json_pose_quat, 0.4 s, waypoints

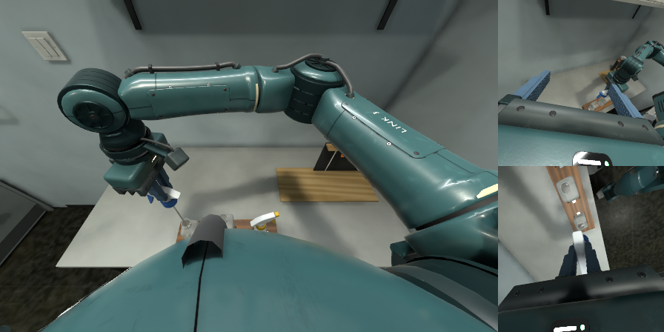R 333 131 342, 0 1 -100, -96 29 1, 16. L 343 399 619, 65 -63 -42, -70 -71 -2, 110. Base. Head -11 50. Camera 105 -15 657, 64 -13 -76, -19 -98 0
{"right": {"position": [0.333, 0.131, 0.342], "rotation": [0.002, -0.596, 0.803, 0.005], "gripper": 0.016}, "left": {"position": [0.343, 0.399, 0.619], "rotation": [0.198, 0.779, -0.324, 0.499], "gripper": 0.110}, "base": [0.000, 0.000, 0.000], "head": [-0.195, 0.865]}

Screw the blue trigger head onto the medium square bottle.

{"right": {"position": [0.334, 0.132, 0.261], "rotation": [0.001, -0.684, 0.729, 0.003], "gripper": 0.001}, "left": {"position": [0.343, 0.399, 0.620]}}
